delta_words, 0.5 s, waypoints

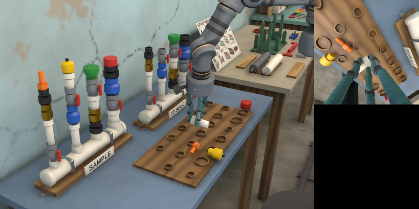R 152 644 1216, -1 98 18, -89 -9 44, 31. Base. Camera 1504, 0 43 90, 100 0 0

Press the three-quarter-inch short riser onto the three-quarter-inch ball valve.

R left 48 up 114 away 83 tipnear 19 ccw 13 tipleft 23 close 31 B500500500
